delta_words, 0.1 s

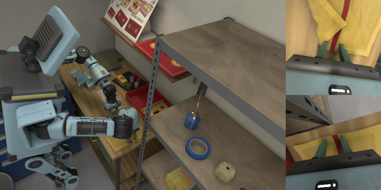R 25 1165 800, 16 96 -23, -84 1 -54, 40. L -106 1164 998, 19 93 -31, -84 -1 -54, 35. Base. Camera 1182, 6 68 73, 100 -9 0

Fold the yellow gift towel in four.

R right 1 down 2 near 1 close 8 L right 1 down 3 close 6
